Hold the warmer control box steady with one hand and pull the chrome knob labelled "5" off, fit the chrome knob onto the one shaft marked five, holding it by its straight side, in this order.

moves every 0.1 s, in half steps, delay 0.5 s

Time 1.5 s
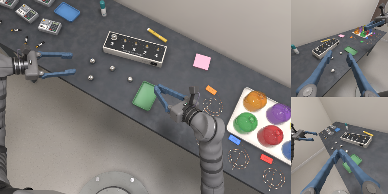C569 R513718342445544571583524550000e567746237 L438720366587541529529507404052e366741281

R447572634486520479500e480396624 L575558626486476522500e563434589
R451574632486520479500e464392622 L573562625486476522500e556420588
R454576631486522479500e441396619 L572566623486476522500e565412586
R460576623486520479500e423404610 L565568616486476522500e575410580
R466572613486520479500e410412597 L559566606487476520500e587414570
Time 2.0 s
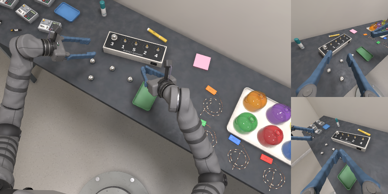C569 R502730367461559571592516536000e567732259 L452730391575556535542502409052e379734299

R475564594488516483500e410424580 L548560588489480517500e583424556
R480554575491514485500e420436562 L537552569492484514500e577436541
R487544556493510490500e436452544 L525542550494488511500
R492532539496508492500e451464531 L516532532497490508500
R496520525e468478518 L508522519498494506500
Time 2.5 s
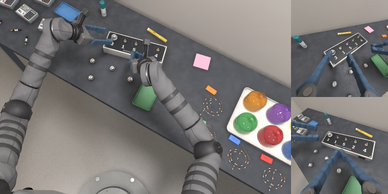C569 R493745392479570568597507523000e556713281 L466743414561569538554499416052e392718315

L505514509
L504506505
R502502501
hold
hold
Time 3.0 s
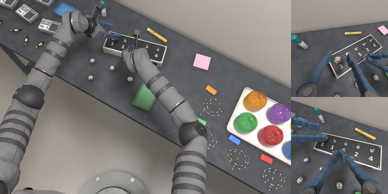C569 R490753402488574566599501517000e545705289 L471750423554575539560499420052e403709321

R499502502
R497508510e488492506 L499504502
R494514521e476484512 L497510500
R492522529e465478516 L497518500
R493526532e459480517 L498524499
R495526526e463486512 L500528500
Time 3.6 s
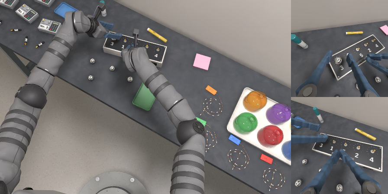C569 R490754403489574566599500516000e543703290 L471751424552575540561500421052e405708321

R497522518 L500530500
R500516510 L500528500
R499514504 L500524500
R500518503 L500520500
R500526500 L500514500
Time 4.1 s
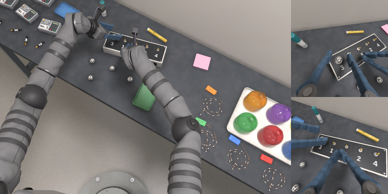C569 R489758408489574566599500516000e537700293 L471755424552575540561500421052e406709321

R500534500
R500544500
R500546500
L500504503500500500460
L499504504500500500460
